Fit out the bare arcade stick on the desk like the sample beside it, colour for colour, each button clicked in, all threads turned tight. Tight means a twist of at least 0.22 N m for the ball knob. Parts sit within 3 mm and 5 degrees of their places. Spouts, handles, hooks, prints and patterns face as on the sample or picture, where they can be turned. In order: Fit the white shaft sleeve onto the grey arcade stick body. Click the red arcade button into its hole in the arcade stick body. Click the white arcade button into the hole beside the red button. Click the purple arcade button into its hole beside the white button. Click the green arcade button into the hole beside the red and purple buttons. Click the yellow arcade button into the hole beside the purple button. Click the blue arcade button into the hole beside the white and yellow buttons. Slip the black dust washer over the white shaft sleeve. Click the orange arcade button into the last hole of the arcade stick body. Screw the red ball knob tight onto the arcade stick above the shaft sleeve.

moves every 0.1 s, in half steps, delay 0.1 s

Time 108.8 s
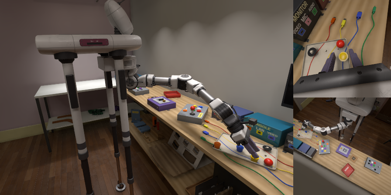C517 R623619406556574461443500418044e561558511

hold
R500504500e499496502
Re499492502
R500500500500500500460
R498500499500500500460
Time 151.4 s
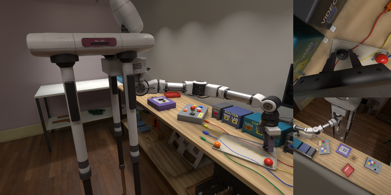C517 R649625425512599497477500403041e579564491

hold
R500502500500500500492
hold
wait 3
R500484500
R500464504
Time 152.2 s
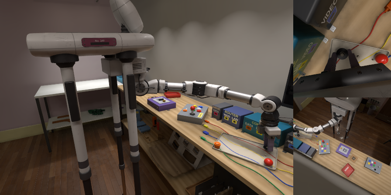C517 R649625425512599497477500403034e579564491

R492440523500494500500
R484430546500488500500
R477428572500484500500e498476580
R472434587502480501500
R468444594501478503500
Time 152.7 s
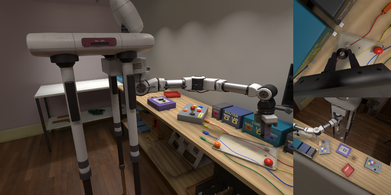C517 R646610433513599498484500401034e579557502

R464450596501478503500
R462456600500478500500
R459464603500476500500
R455474605499476502500
R454482607501478503500
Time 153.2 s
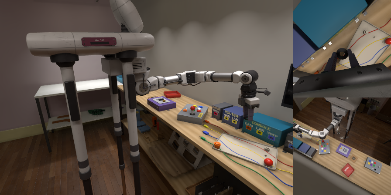C517 R636598459513599500504500400034e572552527

R452488606501478503500
R450492605499478502500
R450496605500478500500
R450500605500478500500
R449502604501478503500e431510574
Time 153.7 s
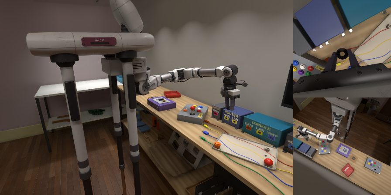C517 R623594486513599503524500403034e558551551

R449500604501478503500
R447500603500478500500
R445500602500478500500
R443500601499478502500
R443500601501478503500
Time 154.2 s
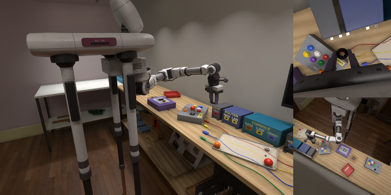C517 R610595513512599505542500409034e538553569

R442500600502478501500e403482546
R440500599500478500500e397476540
R438500598500478500500
R436500597500478500500
R437500596500478500500
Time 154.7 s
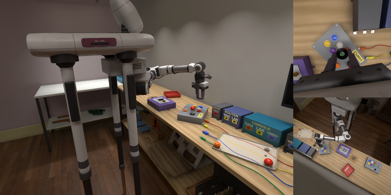C517 R594595538510599507559500419034e513551581

R436500595499478502500
R434500594501478503500
R431500595502478501500
R429500594502478501500e410512499
R430500592500478500500
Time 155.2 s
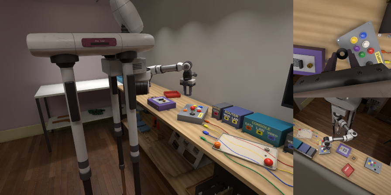C517 R577595563508599509574500433034e487552584

R428500591500478500500
R427500590500478500500
R425500589502478501500
R426500587502478501500
R423500588500478500500
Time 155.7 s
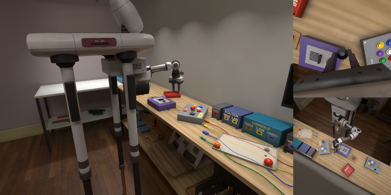C517 R558595586507599510586500449034e466554581

R422500585500478500500e441510480
R421500585500478500500e450508480
R421500585501478503500e453504482
R419500584502478501500
R419500584502478501500
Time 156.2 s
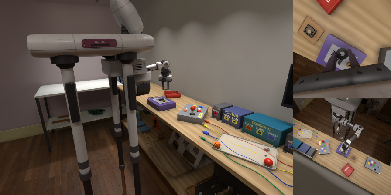C517 R537595608504599511594500467034e451556576

R418506581500478500500
R418502581500478500500
R416504580502478501500
R415504579502478501500
R413508578502478501500
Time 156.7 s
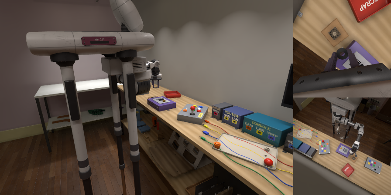C517 R515595629502599512599500486034e443555572

R414510576500480500500
R417510571500480500500e496508498
R425510564502482501500
R443510547502486501500
R464508529502490501500
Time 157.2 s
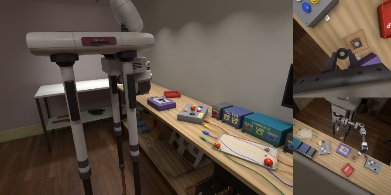C517 R494598648500599512600500504034e441556571

R484506512
R495504504
hold
hold
hold
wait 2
